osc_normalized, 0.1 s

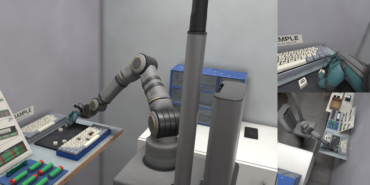R 604 -144 15, 51 45 -73, 67 -75 0, 11, tips 15 23 90, 14 56 92, 6 37 62. Base. Camera -237 980 635, 36 -88 -31, -92 -39 4

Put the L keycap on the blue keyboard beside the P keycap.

[0.000, 0.000, 0.000, 0.000, 0.000, 0.000, 0.88, 0.000, 0.013, 0.000, 0.006, -0.019, 0.000, 0.000, 0.000, 0.000, 0.000, 0.000, 0.000]
